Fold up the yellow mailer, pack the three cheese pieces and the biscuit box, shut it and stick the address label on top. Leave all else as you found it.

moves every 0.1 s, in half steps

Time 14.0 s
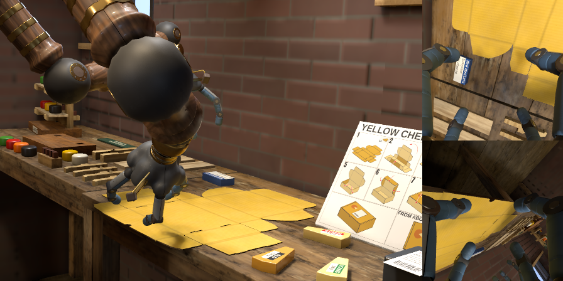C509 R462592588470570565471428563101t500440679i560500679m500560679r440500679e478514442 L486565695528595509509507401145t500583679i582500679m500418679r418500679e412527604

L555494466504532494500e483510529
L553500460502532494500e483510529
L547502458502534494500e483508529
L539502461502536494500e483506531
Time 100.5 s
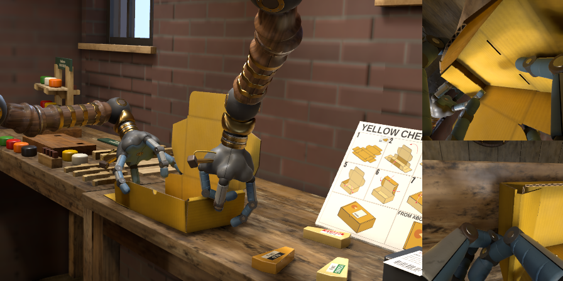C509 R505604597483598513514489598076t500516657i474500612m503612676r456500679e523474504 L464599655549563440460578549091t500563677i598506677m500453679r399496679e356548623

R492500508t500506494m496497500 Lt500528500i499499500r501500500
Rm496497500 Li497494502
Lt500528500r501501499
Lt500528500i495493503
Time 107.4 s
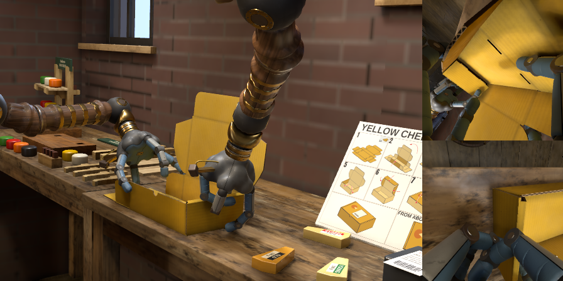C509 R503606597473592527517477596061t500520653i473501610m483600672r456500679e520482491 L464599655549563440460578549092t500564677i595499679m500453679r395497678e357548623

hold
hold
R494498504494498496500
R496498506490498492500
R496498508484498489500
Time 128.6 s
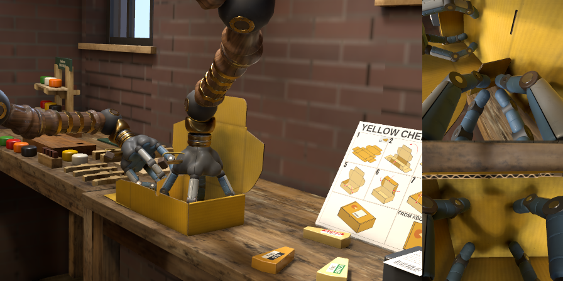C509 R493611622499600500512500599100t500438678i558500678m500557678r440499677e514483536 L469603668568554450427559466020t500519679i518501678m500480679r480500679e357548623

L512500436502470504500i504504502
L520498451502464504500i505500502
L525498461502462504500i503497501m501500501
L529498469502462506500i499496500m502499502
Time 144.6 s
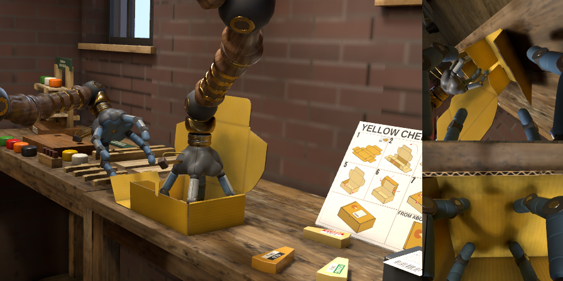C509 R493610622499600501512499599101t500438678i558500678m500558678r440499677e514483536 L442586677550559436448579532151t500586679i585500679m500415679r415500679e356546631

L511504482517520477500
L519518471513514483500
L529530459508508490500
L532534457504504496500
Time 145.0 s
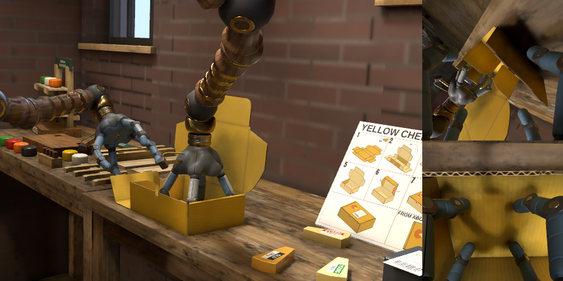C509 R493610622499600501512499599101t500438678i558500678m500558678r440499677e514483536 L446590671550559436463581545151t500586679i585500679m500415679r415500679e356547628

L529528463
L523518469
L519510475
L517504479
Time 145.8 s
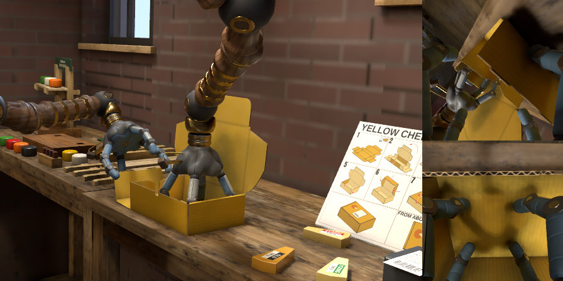C509 R493610622499600501512499599101t500438678i558500678m500558678r440499677e514483536 L453592662550559436464581546154t500588678i585500679m500415679r415500679e356548623

L508464490496500496500
L508462488494500496500t500496501
L510466488494500494500t500494501
L506480492
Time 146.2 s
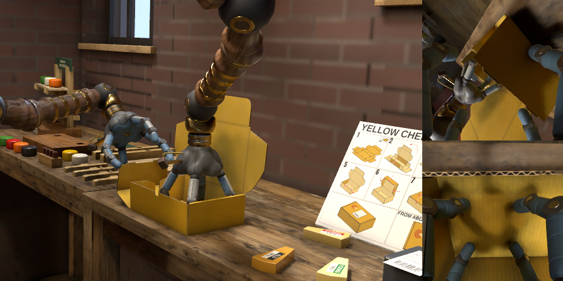C509 R493610622499600501512499599101t500438678i558500678m500558678r440499677e514483536 L454584660552556435465583544154t500588679i585500679m500415679r415500679e356548623

Lt500494500
Lt500495500
hold
L502500498
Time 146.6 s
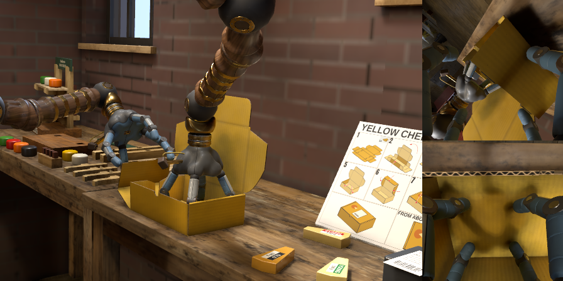C509 R493610622499600501512499599101t500438678i558500678m500558678r440499677e514483536 L454583660552555435466583543151t500585679i585500679m500415679r415500679e356548622

L504498496
L508488492496502498500
L511476486494502496500
L521464475492500494500
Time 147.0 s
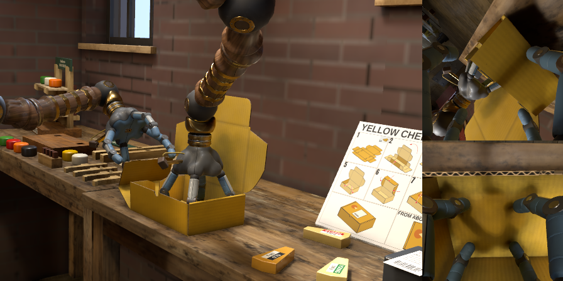C509 R493610622499600501512499599101t500438678i558500678m500558678r440499677e514483536 L456580659552553433467585542151t500585679i585500679m500415679r415500679e356548623

L529456465490500492500
L532462457492500492500t500498500
L534472455494500494500
L531482461494500496500
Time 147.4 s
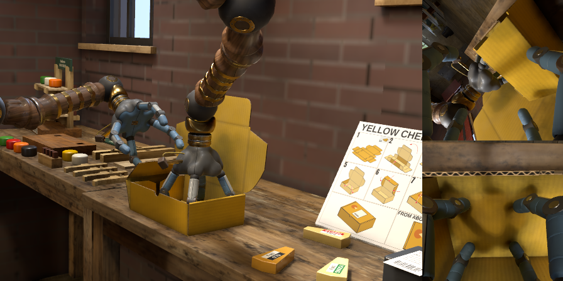C509 R493610622499600501512499599101t500438678i558500678m500558678r440499677e514483536 L462572650554548431471588538151t500585679i585500679m500415679r415500679e357549620

L521490473t500498500
L504496496
L485496521502500500500t500501501
L466494545506500504500t500502501
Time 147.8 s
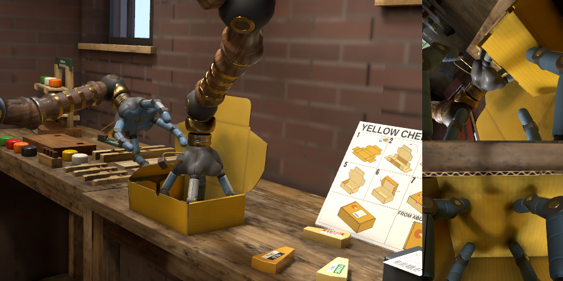C509 R493610622499600501512499599101t500438678i558500678m500558678r440499677e514483536 L463570649554547431471588537149t500583679i585500679m500415679r415500679e357549620

L454496562508500506500
L445500572508500508500t500501500e493492536
L439506576508500510500
L443512576507496514500
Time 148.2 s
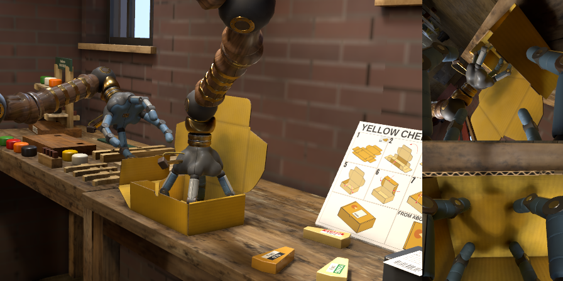C509 R493610622499600501512499599101t500438678i558500678m500558678r440499677e514483536 L451571664552554434466584542151t500585679i585500679m500415679r415500679e356548626

L452516566501492518500
L468520545493486522500
L483522529487482522500
L491524518483480523500
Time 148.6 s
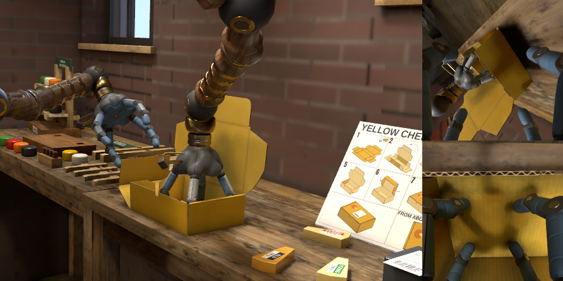C509 R493610622499600501512499599101t500438678i558500678m500558678r440499677e514483536 L443575675550559436450580534151t500585679i585500679m500415679r415500679e356546631

L493522516483478523500
L493520516483478523500
L493522516483480525500
L493522516485480525500
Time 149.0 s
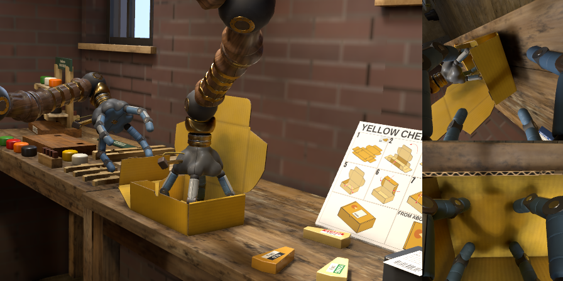C509 R493610622499600501512499599101t500438678i558500678m500558678r440499677e514483536 L441580679550558436433573514151t500585679i585500679m500415679r415500679e356545633

L493522516485480523500
L493520516485480521500
L493518514485482519500
L494516510489486514500
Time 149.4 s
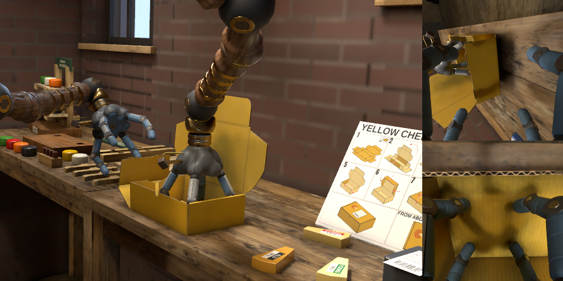C509 R493610622499600501512499599101t500438678i558500678m500558678r440499677e514483536 L439584683550558436421562494151t500585679i585500679m500415679r415500679e356544635

L498510506494492510500
L500504502498496506500
hold
hold
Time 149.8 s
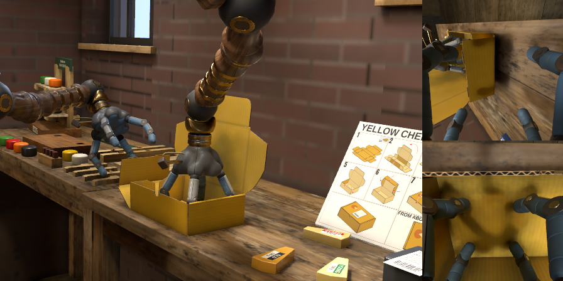C509 R493610622499600501512499599101t500438678i558500678m500558678r440499677e514483536 L439586684550559436419557489151t500585679i585500679m500415679r415500679e356544636

L500500500500500500500t500485499i487500500m500512500r513500500
Lt500478501i486500501m500514501r514500501
Lt500488503i495500503m500514500r506500503
L502500498t500492504i491500502m500514500r505500503
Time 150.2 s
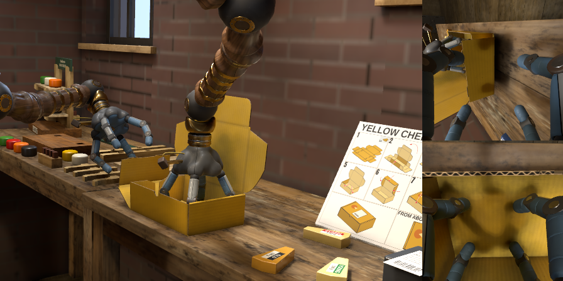C509 R493610622499600501512499599101t500438678i558500678m500558678r440499677e514483536 L439586684550559436419557489121t500568680i574500680m500427680r426500680e356544636

Lt500490503i486500499m500513499r506500502
Lt500486502i486500500r508500502
Lt500484501i486500499m500506500r508500502
Lt500483499i486500498r508500501
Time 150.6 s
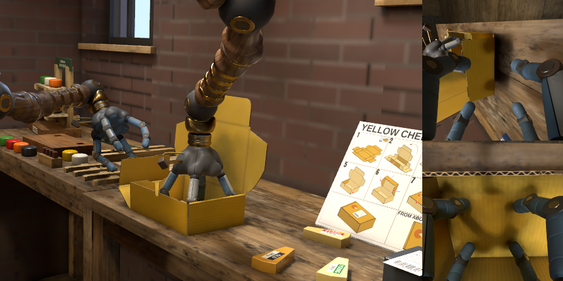C509 R493610622499600501512499599101t500438678i558500678m500558678r440499677e514483536 L439586684550559436419557489094t500553684i560500680m500439679r432500683e357544636

Lt500482498i486500498r510500501
Lt500482497i486500497r510500500
Lt500483497i487500496r510500500
Lt500486497i487500496r510500500
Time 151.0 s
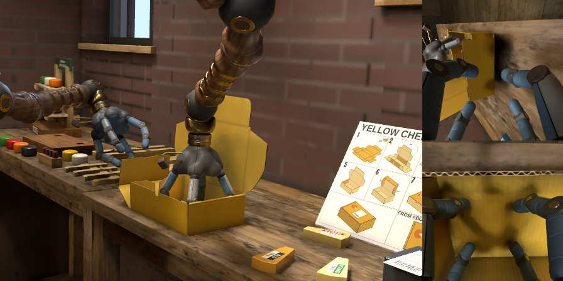C509 R493610622499600501512499599101t500438678i558500678m500558678r440499677e514483536 L439586684550559436419557489071t500531681i543500676m500440679r444500683e357544636

Li487500496r510500500
Li487500495r510500500
Li488500495r510500499
Li488500494r511500499
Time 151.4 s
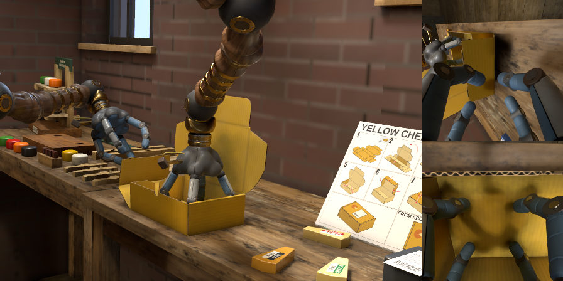C509 R493610622499600501512499599101t500438678i558500678m500558678r440499677e514483536 L439586684550559436419557489065t500525679i528500671m500440679r455500683e357544636

Li488500494r511500498
Li488500493r511500498
Li489500493r511500498
Li489500493r510500498
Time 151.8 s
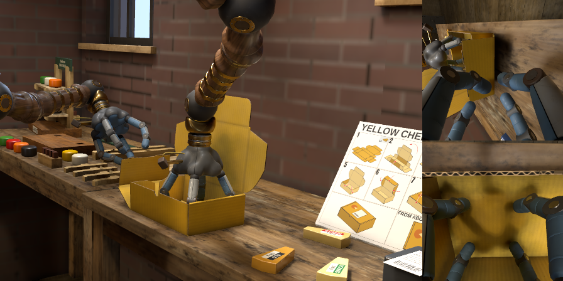C509 R493610622499600501512499599101t500438678i558500678m500558678r440499677e514483536 L439586684550559436419557489065t500525679i515500663m500440679r468500681e357544636

Li490500492r509500498
Li490500492
L500502500i490500492
L500516500i491500491
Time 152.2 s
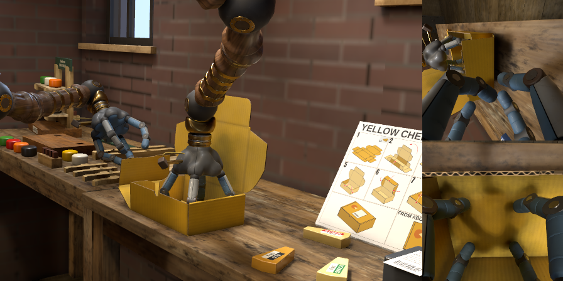C509 R493610622499600501512499599101t500438678i558500678m500558678r440499677e514483536 L439586684550559436419557489065t500525679i503500654m500440679r475500679e356544636

L498534502i491500491
L496560504i492500491
L502574500i492500490
L523556471498500498500i493500490
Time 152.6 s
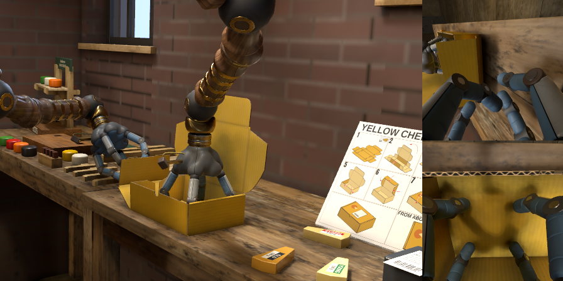C509 R493610622499600501512500599101t500438678i558500678m500558678r440499677e514483536 L439599684550558436419558489065t500525679i493500642m500440679r475500679e357543638

L544524444498500498500i493500490
L552502432i494500490
L550490434i494500490
L544486442i494500490
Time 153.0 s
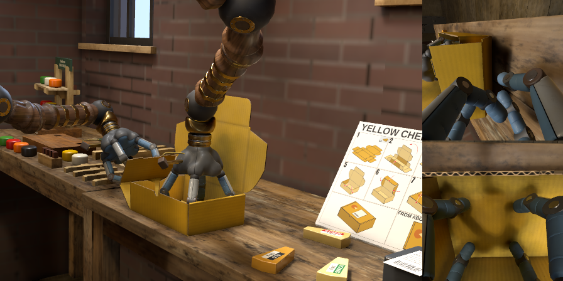C509 R493610622499600501512499599101t500438678i558500678m500558678r440499677e514483536 L450599671550557435419558489065t500525679i486500630m500440679r475500679e358546630

L540486448i495500492
L536486453502500502500i495500493m500500499
L534486457i495500493
L533488459504500504500i495500493m501500499
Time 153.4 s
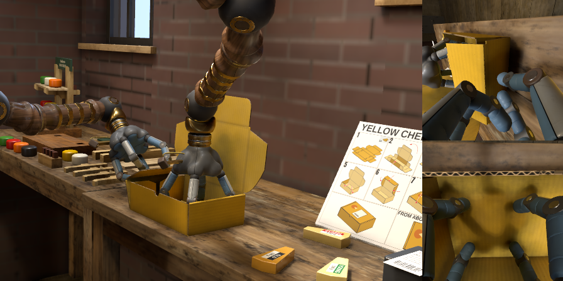C509 R493610622499600501512499599101t500438678i558500678m500558678r440499677e514483536 L457596661550559436419557489065t500525679i480500622m500441678r475500679e358548625

L529490463506500506500i495500493
L523492471512500510500i495500493m501499501
L517494479518500513500m500499502
L513498483523500517500r500498500
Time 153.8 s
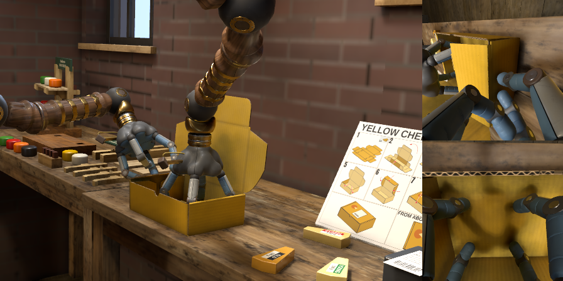C509 R493610622499600501512499599101t500438678i558500678m500558678r440499677e514483536 L461595656546568442415552494066t500525679i475500615m501440679r475501679e358549620

L509500486527500521500i499500498m498500502r500497499
L508502490529500523500m497502501
L508502490531500525500m497503500
L508506492531500525500m497503498
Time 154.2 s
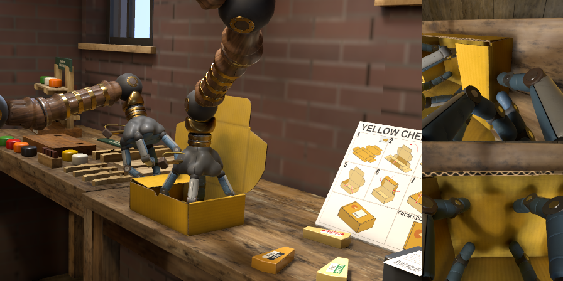C509 R493610622499600501512499599101t500438678i558500678m500558678r440499677e514483536 L462596654531587461407535504064t500525679i474500613m499441680r475499678e360549618

L508510492529500523500m499500498r500501500
L506512492529502523500m501498498r500502501
L506516494529502525500m503496498r500503501
L506520494529500525500m504497499r500501501
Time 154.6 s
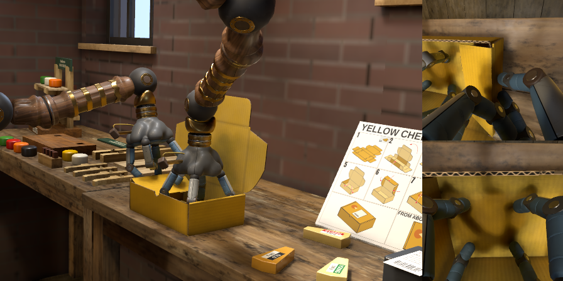C509 R493610622499600501512499599101t500438678i558500678m500558678r440499677e514483536 L463599653515597481402517511066t500525679i474500613m501439677r475501679e363549617

L506522494527500521500m504498501
L502518496523500517500m502502502
L502514498517500513500m498506502
Lt500500499m494506502
